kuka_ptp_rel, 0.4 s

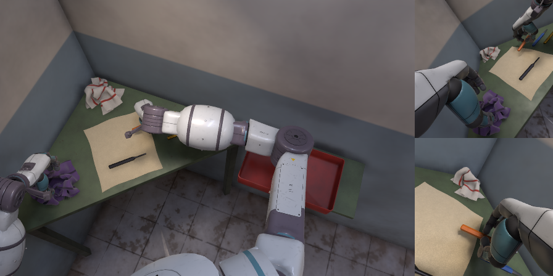R joints 89 40 -75 101 37 -73 63, 800 -116 52, 1 0 -100, 100 0 1, 0, tips 24 44 133, 27 72 135, 9 55 79. L joints 55 41 -15 125 48 -95 19, 653 240 184, 0 0 -100, -94 34 0, 60, tips 21 -18 153, 30 -98 155, 6 -99 154. Torso joints 454. Base. Camera 111 -87 1286, 40 -16 -90, -38 -92 0

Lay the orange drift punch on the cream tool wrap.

R: PTP_REL {A1 -1.99, A2 -1.85, A3 0.99, A4 3.17, A5 -1.53, A6 -0.94, A7 5.15}
